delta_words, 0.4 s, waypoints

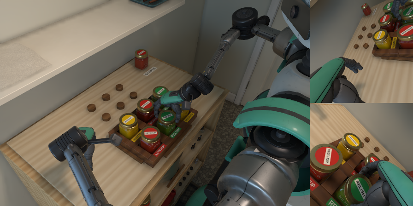R 78 693 651, 0 100 -2, -91 1 41, 66, tips 14 6 125, 24 87 125, 6 88 125, -10 43 56, -22 42 51. L -173 623 419, -1 100 0, 15 0 -99, 90, tips 15 6 124, 23 -99 125, 6 -99 126, -10 -40 66, -22 -39 60. Base. Camera 812, 3 69 72, 100 -4 0

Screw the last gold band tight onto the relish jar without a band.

R right 0 cw 49 tipright 1 close 15t503528497i499485499m500486498r500500500l501500500 L right 0 tipaway 0 close 1t500500500i500500500m500500500r500500499l500500500 B500500500
